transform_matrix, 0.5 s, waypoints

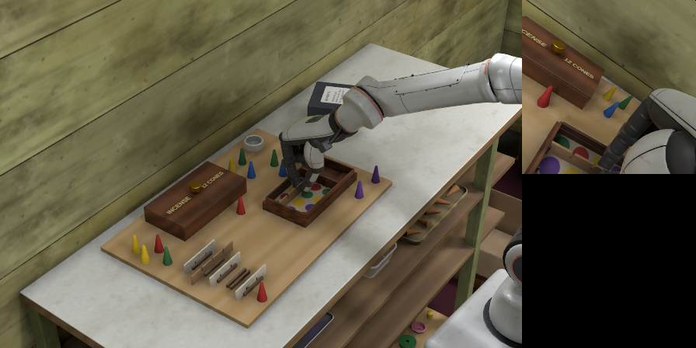R 583 80 46, 5 2 -100, 100 2 5, 0, tips 22 55 177, 23 76 178, 9 63 92, -14 60 81, -31 59 74. Camera -393 1241 1182, 55 -59 -59, -74 -68 -2
matrix: -0.017 0.999 0.051 0.583 1.000 0.016 0.017 0.080 0.016 0.051 -0.999 0.046; gripper: 0.000; thumb: 0.022 0.055 0.177; index: 0.023 0.076 0.178; middle: 0.009 0.063 0.092; ring: -0.014 0.060 0.081; little: -0.031 0.059 0.074

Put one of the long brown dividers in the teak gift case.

matrix: -0.016 0.999 0.051 0.583 1.000 0.015 0.017 0.080 0.017 0.051 -0.999 0.045; thumb: 0.022 0.050 0.177; index: 0.023 0.081 0.178; middle: 0.009 0.063 0.093; little: -0.030 0.059 0.075
